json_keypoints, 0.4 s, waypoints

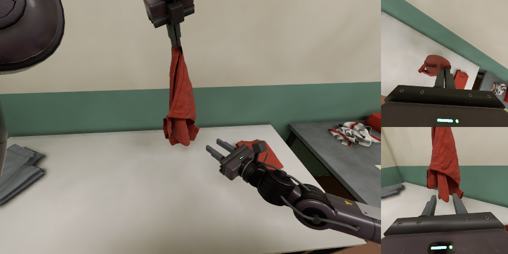R 492 -63 291, 75 65 -11, 66 -75 0, 40. L 643 73 580, 47 -3 -88, 44 -86 26, 3. Base. Head 3 39. Camera 141 2 659, 77 4 -63, 5 -100 0
{"right": {"points": [402.2, -141.1, 304.7, 472.3, -40.1, 290.9, 512.0, -85.7, 291.0]}, "left": {"points": [586.7, 77.1, 686.3, 647.6, 63.7, 583.1, 637.6, 83.0, 577.2]}, "base": [0.0, 0.0, 0.000], "head": [0.052, 0.682]}

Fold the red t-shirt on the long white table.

{"right": {"points": [402.2, -141.2, 304.8, 472.3, -40.2, 290.9, 512.0, -85.8, 291.1]}, "left": {"points": [586.3, 76.9, 686.7, 646.8, 64.6, 583.3, 637.9, 81.8, 577.9]}, "base": [0.0, -0.1, 0.000], "head": [0.050, 0.684]}
